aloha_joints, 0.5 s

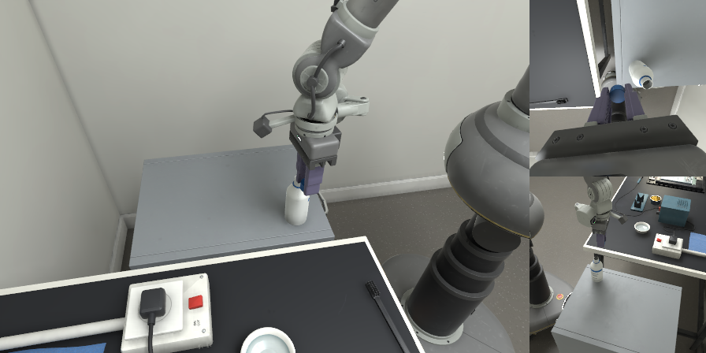R joints -62 48 -23 110 -143 -29 -40, 358 318 112, -1 0 -100, 79 -61 -1, 26. Torso joints 212. Camera 161 749 542, 42 -61 -67, -82 -57 1
[-1.082, 0.841, -0.399, 1.927, -2.488, -0.509, -0.699, 0.28, 0.212]

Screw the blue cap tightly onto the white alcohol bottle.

[-0.955, 0.848, -0.386, 1.923, -2.515, -0.493, -1.603, 0.00, 0.212]
